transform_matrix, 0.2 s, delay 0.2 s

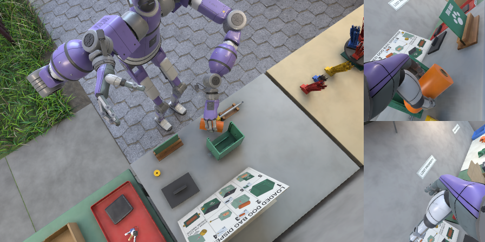R 414 -392 1434, 97 12 -19, 12 -99 0, 96, tips 15 -12 123, 21 106 124, 4 106 125, -13 107 122. L 524 -127 900, 36 -15 -92, -43 85 -31, 50, tips 16 -12 125, 21 -77 126, 4 -77 125, -13 -74 121. Base. Camera 755 -492 2037, -29 24 -93, 76 65 -7
right matrix: 0.188 0.124 0.974 0.414 0.025 -0.992 0.121 -0.392 0.982 0.002 -0.189 1.434; gripper: 0.096; thumb: 0.015 -0.012 0.123; index: 0.021 0.106 0.124; middle: 0.004 0.106 0.125; ring: -0.013 0.107 0.122
left matrix: -0.829 -0.425 0.364 0.524 -0.504 0.850 -0.155 -0.127 -0.243 -0.311 -0.919 0.900; gripper: 0.050; thumb: 0.016 -0.012 0.125; index: 0.021 -0.077 0.126; middle: 0.004 -0.077 0.125; ring: -0.013 -0.074 0.121
base: 0.000 0.000 0.000

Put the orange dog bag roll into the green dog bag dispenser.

right matrix: 0.188 0.124 0.974 0.413 0.025 -0.992 0.121 -0.392 0.982 0.002 -0.189 1.433
left matrix: -0.557 -0.723 0.408 0.542 -0.804 0.593 -0.046 -0.140 -0.209 -0.354 -0.912 0.988; gripper: 0.035; thumb: 0.016 -0.035 0.121; index: 0.020 -0.061 0.123; middle: 0.004 -0.070 0.124; ring: -0.013 -0.072 0.121
